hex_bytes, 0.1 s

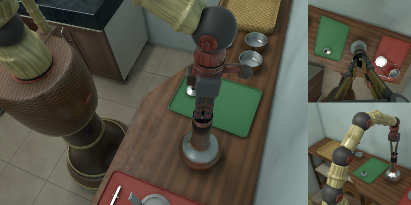R 61 593 342, -4 100 -3, -8 -4 -100, 17. Base. Camera 930, -11 84 53, 99 13 0

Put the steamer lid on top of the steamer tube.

8028047E5800800800DFE800800800
